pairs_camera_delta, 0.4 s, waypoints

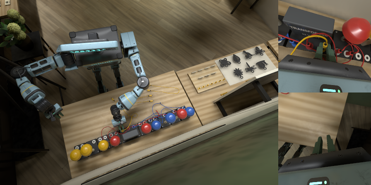R -611 182 1190, 9 47 88, -73 63 -27, 16. L -144 319 1297, 21 86 47, -93 32 -17, 13. Base. Camera 2208, 5 -35 -94

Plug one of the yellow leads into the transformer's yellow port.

L: position x=+1 y=-3 z=+8 rotation rx=-0.5 ry=+0.1 rz=-0.1 grip=-13 | base forward=+0 left=+0 turn_left=+0.0
